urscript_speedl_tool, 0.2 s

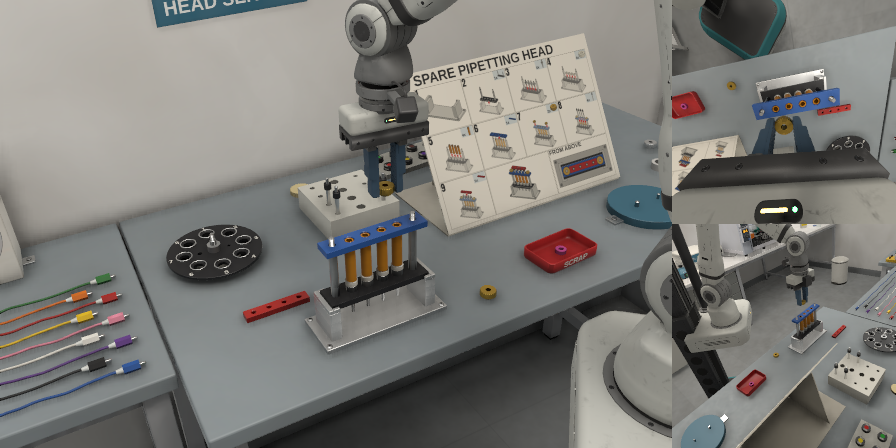R 42 440 812, 0 100 0, -94 0 -34, 24. Base. Camera 665, -3 52 85, 100 6 0

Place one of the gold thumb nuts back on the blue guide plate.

speedl(in_tool([0.021, 0.220, -0.061, 0.02, 0.02, -1.06]), a=5)
rq_move(212)
set_base([0.000, 0.000, 0.00])
